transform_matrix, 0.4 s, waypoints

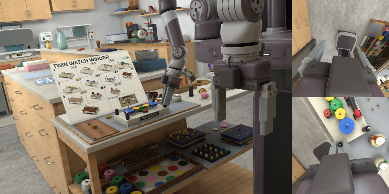R 119 -401 62, 34 -14 -93, -39 -92 0, 21. L 405 175 195, 0 0 -100, 0 -100 0, 94. Base. Camera 842 469 401, -56 -79 -26, -79 60 -10
right matrix: 0.854 -0.389 0.344 0.119 -0.361 -0.921 -0.144 -0.401 0.373 -0.001 -0.928 0.062; gripper: 0.021
left matrix: 1.000 0.000 -0.002 0.405 0.000 -1.000 0.001 0.175 -0.002 -0.001 -1.000 0.195; gripper: 0.094
base: 0.000 0.000 0.000

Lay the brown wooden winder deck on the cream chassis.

right matrix: 0.858 -0.385 0.340 0.119 -0.359 -0.923 -0.141 -0.401 0.368 -0.001 -0.930 0.075
left matrix: 1.000 0.000 -0.001 0.405 0.000 -1.000 0.000 0.175 -0.001 0.000 -1.000 0.195
